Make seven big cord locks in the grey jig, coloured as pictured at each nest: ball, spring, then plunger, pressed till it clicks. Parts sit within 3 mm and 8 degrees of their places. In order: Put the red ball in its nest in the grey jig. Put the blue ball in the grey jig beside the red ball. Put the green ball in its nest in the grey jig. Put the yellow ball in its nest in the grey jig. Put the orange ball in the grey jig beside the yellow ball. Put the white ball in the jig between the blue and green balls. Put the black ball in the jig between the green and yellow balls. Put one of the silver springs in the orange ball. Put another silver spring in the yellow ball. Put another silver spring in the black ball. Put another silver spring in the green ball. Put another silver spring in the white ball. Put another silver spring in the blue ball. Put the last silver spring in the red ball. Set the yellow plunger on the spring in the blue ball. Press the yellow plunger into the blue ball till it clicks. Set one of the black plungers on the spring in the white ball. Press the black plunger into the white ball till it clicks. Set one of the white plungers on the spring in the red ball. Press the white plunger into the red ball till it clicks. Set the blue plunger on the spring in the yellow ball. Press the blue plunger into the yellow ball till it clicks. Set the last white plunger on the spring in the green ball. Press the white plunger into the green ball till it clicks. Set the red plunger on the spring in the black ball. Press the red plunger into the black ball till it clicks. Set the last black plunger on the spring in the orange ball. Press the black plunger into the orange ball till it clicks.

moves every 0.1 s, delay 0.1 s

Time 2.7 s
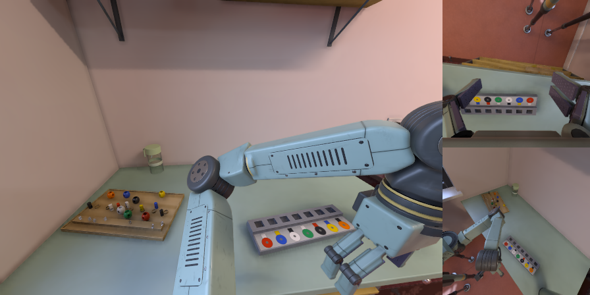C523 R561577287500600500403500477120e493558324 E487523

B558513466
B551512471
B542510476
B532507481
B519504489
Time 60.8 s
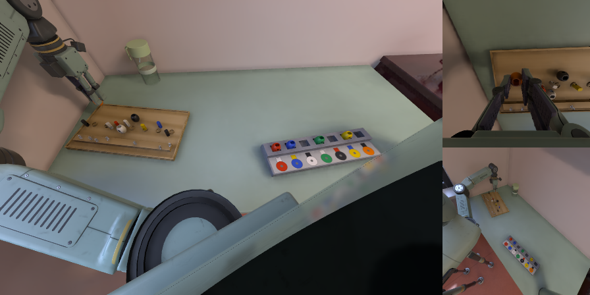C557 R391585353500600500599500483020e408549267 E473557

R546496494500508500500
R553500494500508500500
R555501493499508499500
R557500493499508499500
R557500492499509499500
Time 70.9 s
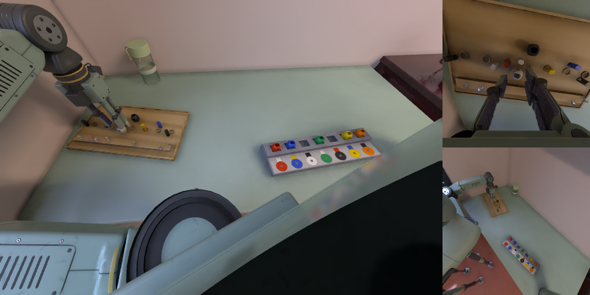C557 R411591331500600500600500503035e405552243 E473557

R501510500
R501513500
R500513500
R500511500
R500508500
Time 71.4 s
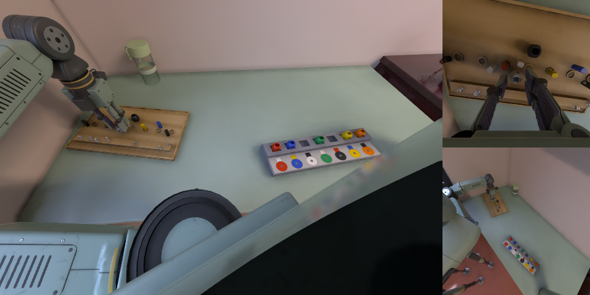C557 R412596331500600500600500503035e404554243 E473557

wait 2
R500500500
hold
R500500500500499500487
hold
R500500500500500500500
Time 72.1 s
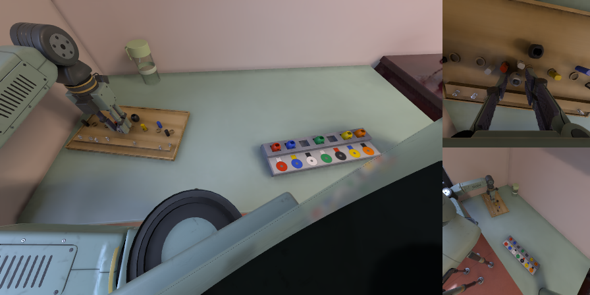C557 R412598331500600500600500504035e404555242 E473557

hold
hold
hold
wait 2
R500493500
R500484500
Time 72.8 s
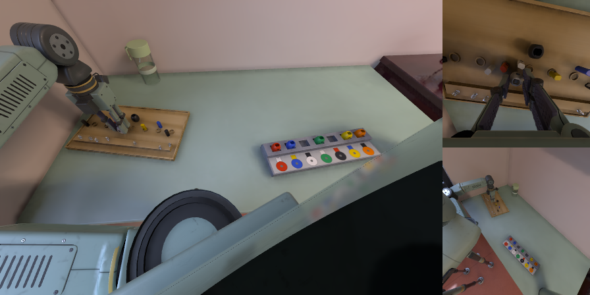C557 R412598331500600500600500504025e404555243 E473557

R501474500
R503469500
R511472499500498500500
R521477497500497500500
R534488496500497500500
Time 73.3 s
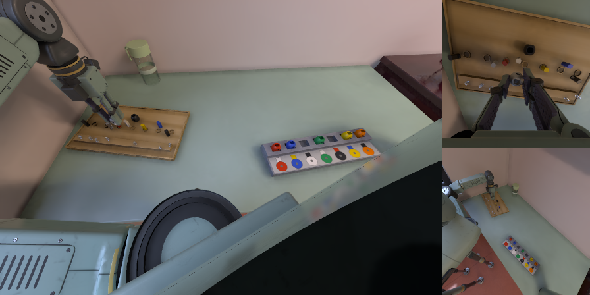C557 R414586331500600500600500505025e406549244 E473557

R545495495499496500500
R552500495499496499500
R555501495500496499500
R555501494500496499500
R556500494500496499500
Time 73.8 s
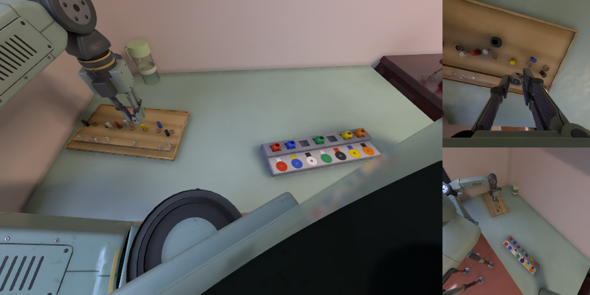C557 R436583328499600500599501512025e408542245 E473557

R556500494500496499500
R556500494500496499500e504494523
R556500494500495499500e503500530
R555500495500496499500e504503537
R556501494500496499500e508500540
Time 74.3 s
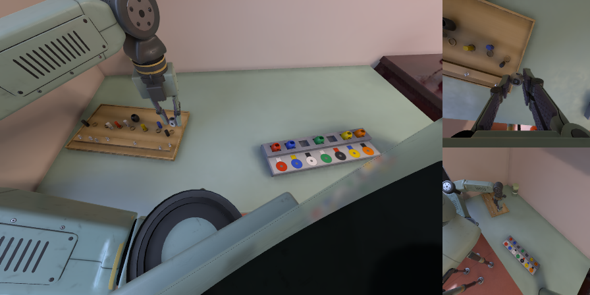C557 R465583325499600500598501519025e411537255 E473557

R555500494500496499500e510500542
R555500494500496499500e514501546
R555500495500496499500e518504552
R555501495500496499500e522504553
R556500494500496499500e528500552
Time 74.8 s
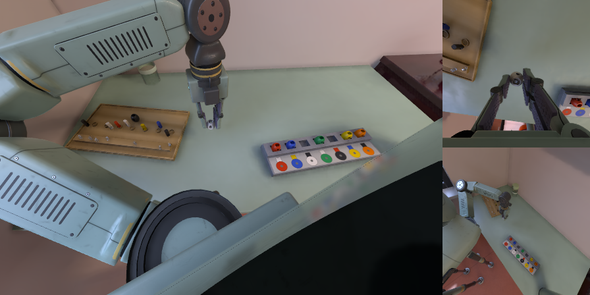C557 R494583322499600501596501526025e417537278 E473557

R555500494500496500500e534498549
R554500494500496499500e538499547
R555500494500496499500e542504548
R556500495500495499500e547507548
R555501494500495499500e550505541
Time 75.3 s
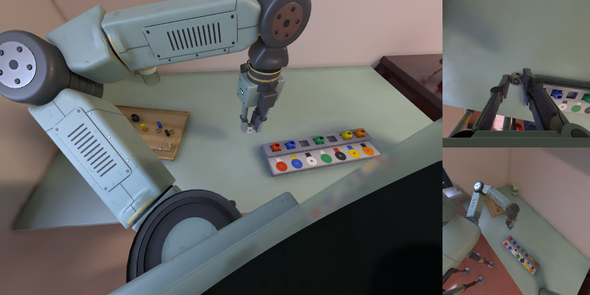C557 R523583319499600500594500533025e436537304 E473557

R554500494500496499500e550497531
R555501494500496499500e554501529
R554503495500496499500e554501524
R550506495500496499500e550504520
R544506496500496499500e545510518
